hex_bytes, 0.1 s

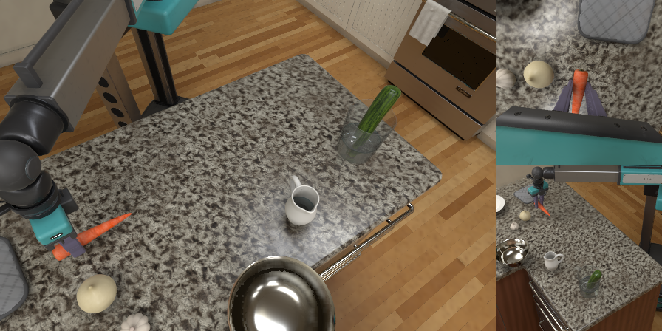R -360 620 198, -10 99 -10, -62 2 78, 29. Camera 683, 2 84 54, 100 -2 0

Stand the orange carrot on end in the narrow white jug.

7A579E72B86989878FD4A
